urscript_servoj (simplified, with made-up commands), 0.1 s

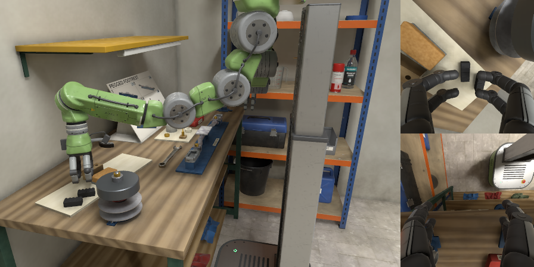R joints 80 -42 85 68 124 143 -47, 137 -518 83, 0 0 -100, 0 100 0, 126, tips 18 -74 147, 18 74 147, -18 74 147, -18 -74 147. L joints 22 21 34 51 121 136 46, 550 422 62, -7 12 -99, -51 85 14, 29, tips 18 23 131, 18 -22 131, -18 -22 131, -18 23 131. Torso joints 748. Base. Camera 4 1104 505, 24 -91 -35, -97 -25 -1
right: servoj([1.4013, -0.7416, 1.4878, 1.1831, 2.1583, 2.5035, -0.8166])
right: rq_move(0)
right: set_thumb([0.018, -0.074, 0.147])
right: set_index([0.018, 0.074, 0.147])
right: set_middle([-0.018, 0.074, 0.147])
right: set_ring([-0.018, -0.074, 0.147])
left: servoj([0.3818, 0.3715, 0.5974, 0.8820, 2.1045, 2.3775, 0.8000])
left: rq_move(196)
left: set_thumb([0.018, 0.023, 0.131])
left: set_index([0.018, -0.022, 0.131])
left: set_middle([-0.018, -0.022, 0.131])
left: set_ring([-0.018, 0.023, 0.131])
set_torso([0.748])
set_base([0.000, 0.000, 0.0000])

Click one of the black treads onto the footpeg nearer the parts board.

left: servoj([0.3812, 0.3792, 0.5443, 0.8927, 2.1474, 2.3173, 0.8472])
left: set_thumb([0.018, 0.023, 0.132])
left: set_middle([-0.018, -0.023, 0.131])
